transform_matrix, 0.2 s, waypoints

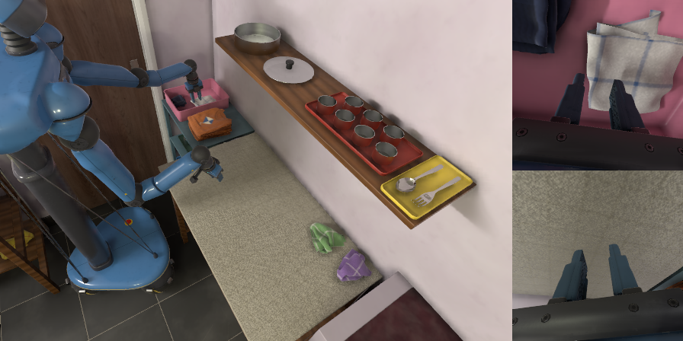R 518 -263 98, 35 13 -93, -42 91 -4, 30. L 711 386 58, 9 0 -100, 100 1 9, 34. Base. Camera 136 -1064 1147, 40 53 -75, 84 -53 7
right matrix: -0.837 -0.419 0.353 0.518 -0.401 0.907 0.126 -0.263 -0.373 -0.036 -0.927 0.098; gripper: 0.030
left matrix: -0.012 0.996 0.087 0.711 1.000 0.011 0.003 0.386 0.002 0.087 -0.996 0.058; gripper: 0.034
base: 0.000 0.000 0.000

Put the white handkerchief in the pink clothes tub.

left matrix: -0.012 0.996 0.092 0.710 1.000 0.011 0.003 0.386 0.002 0.092 -0.996 0.057; gripper: 0.037
